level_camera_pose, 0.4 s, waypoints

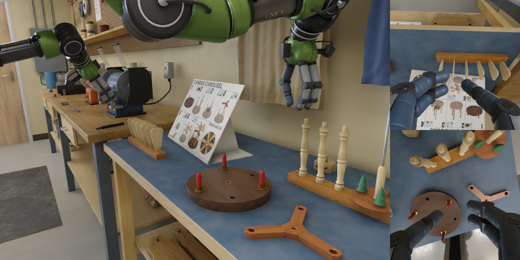R 237 107 673, 0 100 -1, 28 0 -96, 34, tips 0 -26 145, 12 25 147, -12 25 147. L -306 129 994, 42 87 26, -48 -3 88, 17, tips 0 18 146, 12 -17 146, -12 -17 146. Base. Camera 361, -1 24 97, 100 3 0
R559527418500600499528500404034t500500500i500500500m500500500 L424532499542587526452497588017t500500500i500500500m500500500 B500500500

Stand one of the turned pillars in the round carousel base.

R559527418500600499528500404035t500499500 L423532499542587526452497588018 B535413610
